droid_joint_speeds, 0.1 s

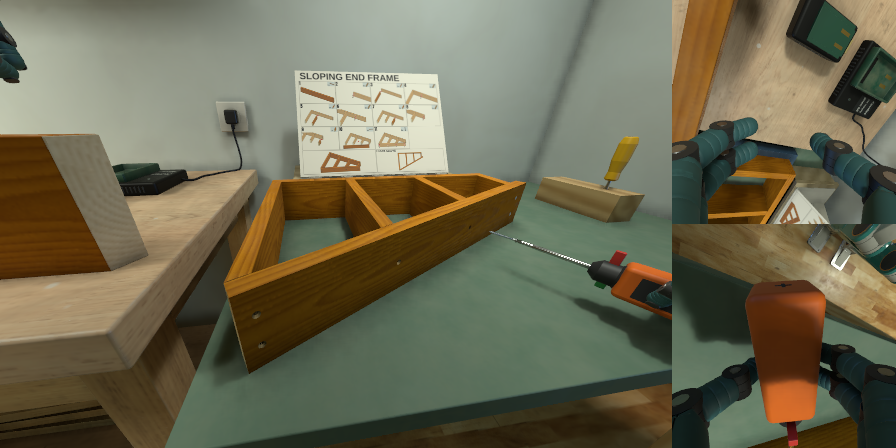R joints 88 101 -99 111 -65 48 71, 390 -381 53, 6 32 -95, -56 79 23, 35, tips 0 -24 144, 12 28 147, -12 28 147. L joints 130 98 -100 113 -81 76 70, 481 353 290, 35 1 -94, 82 49 31, 44, tips 0 31 145, 12 -30 147, -12 -30 147. Torso joints 455. Base. Head 0 25. Camera 199 0 232, 91 0 -42, 0 -100 0

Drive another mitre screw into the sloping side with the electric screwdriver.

[0.00, -0.02, 0.00, 0.00, -0.02, -0.01, 0.03, 0.84, 0.000, 0.000, 0.000, 0.000, 0.000, 0.000, 0.000, 0.000, 0.000, 0.00, 0.00, 0.00, 0.00, 0.00, 0.00, 0.00, 0.66, 0.000, 0.000, 0.000, 0.000, 0.000, 0.000, 0.000, 0.000, 0.000, 0.000, 0.000, 0.000, 0.00, 0.00, 0.00]
